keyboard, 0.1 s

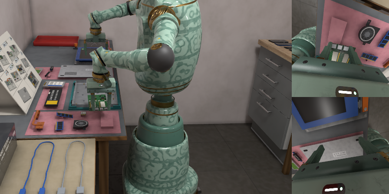R -272 555 1903, 1 100 1, 99 -1 13, 110. L -155 581 1211, 0 100 0, -98 0 -20, 51. Base. Camera 1446, 2 40 92, 100 -5 0

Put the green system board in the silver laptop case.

L> a13 w19 e1 x6
